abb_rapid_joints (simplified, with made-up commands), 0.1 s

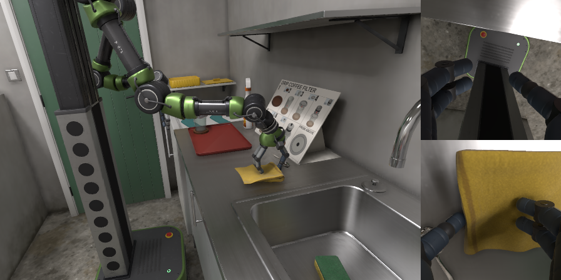R joints 19 17 72 16 -54 154, 601 -373 27, -5 0 -100, -100 -5 5, 55, tips 0 -37 145, 12 36 147, -12 35 146. L joints -21 -37 130 35 -73 116, 233 99 83, 0 0 -100, 17 -98 0, 40, tips 0 29 145, 12 -28 146, -12 -28 147. Torso joints 816. Base. Camera 295 -1123 453, 12 92 -36, 99 -15 -6
T_ROB_R: MoveAbsJ [18.5,16.8,71.9,15.6,-54.4,153.5], v10, fine, tool0;
T_ROB_R: g_MoveTo 55.3;
T_ROB_R: Set_thumb [0.0,-36.7,145.3];
T_ROB_R: Set_index [11.5,35.9,146.6];
T_ROB_R: Set_middle [-11.5,35.4,146.3];
T_ROB_L: MoveAbsJ [-20.7,-36.9,130.0,35.0,-73.3,116.4], v10, fine, tool0;
T_ROB_L: g_MoveTo 40.1;
T_ROB_L: Set_thumb [0.0,29.1,145.1];
T_ROB_L: Set_index [11.5,-28.3,146.3];
T_ROB_L: Set_middle [-11.5,-28.0,146.8];
Set_torso [815.9];
Set_base [0.0,0.0,0.0];

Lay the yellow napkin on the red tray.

T_ROB_R: MoveAbsJ [18.2,17.7,73.7,14.9,-56.9,154.7], v80, fine, tool0;
T_ROB_R: g_MoveTo 55.4;
T_ROB_R: Set_thumb [0.0,-36.6,144.9];
T_ROB_R: Set_index [11.5,35.4,146.6];
T_ROB_R: Set_middle [-11.5,35.6,146.2];
T_ROB_L: g_MoveTo 40.3;
T_ROB_L: Set_index [11.5,-28.4,146.3];
T_ROB_L: Set_middle [-11.5,-28.4,146.7];
